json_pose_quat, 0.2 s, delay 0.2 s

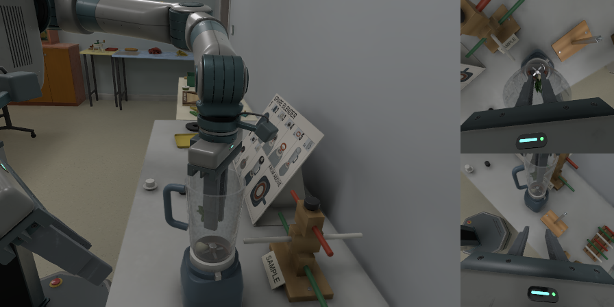R 512 -347 273, 28 41 -87, 83 -56 0, 44. L 628 -140 203, 0 1 -100, -20 -98 0, 20. Base. Camera 709 -596 550, -12 90 -42, 99 15 6
{"right": {"position": [0.512, -0.347, 0.273], "rotation": [0.122, -0.853, -0.453, -0.228], "gripper": 0.044}, "left": {"position": [0.628, -0.140, 0.203], "rotation": [0.003, -0.995, 0.101, 0.002], "gripper": 0.020}, "base": [0.000, 0.000, 0.000]}

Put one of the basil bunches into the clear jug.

{"left": {"position": [0.628, -0.140, 0.182], "rotation": [0.002, -0.995, 0.102, 0.000], "gripper": 0.018}}
